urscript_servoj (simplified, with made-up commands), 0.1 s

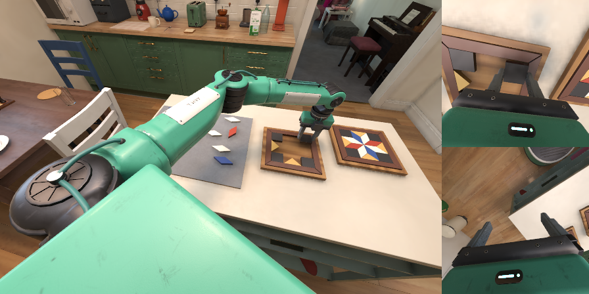R joints -6 119 13 111 119 -84 25, 458 -460 308, 0 0 -100, 0 100 0, 110. L joints 86 9 -98 52 92 -80 -111, 752 54 52, 1 0 -100, 43 -90 1, 48. Torso joints 642. Base. Head 38 49. Camera 117 45 579, 51 40 -76, 61 -79 0
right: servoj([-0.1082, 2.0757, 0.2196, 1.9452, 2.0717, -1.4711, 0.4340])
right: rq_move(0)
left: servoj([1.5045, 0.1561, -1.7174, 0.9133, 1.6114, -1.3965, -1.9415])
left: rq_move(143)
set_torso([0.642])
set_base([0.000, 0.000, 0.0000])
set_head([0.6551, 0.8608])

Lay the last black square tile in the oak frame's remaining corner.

left: servoj([1.5013, 0.1539, -1.7175, 0.9107, 1.6094, -1.3944, -1.9415])
left: rq_move(166)
set_base([0.000, 0.000, -0.0004])
set_head([0.6538, 0.8604])
